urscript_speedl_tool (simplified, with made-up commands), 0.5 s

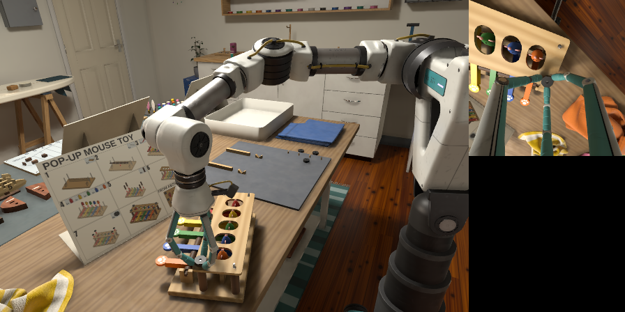R -98 504 515, 0 100 0, -34 0 -94, 23, tips 0 -18 199, 16 9 199, -15 9 199. Base. Camera 612, -2 44 90, 100 4 0

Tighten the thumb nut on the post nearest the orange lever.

speedl(in_tool([0.001, 0.000, -0.003, 0.00, 0.00, -1.06]), a=5)
rq_move(209)
set_thumb([0.000, -0.011, 0.002])
set_index([0.013, 0.006, 0.002])
set_middle([-0.011, 0.006, 0.002])
set_base([0.000, 0.000, 0.000])
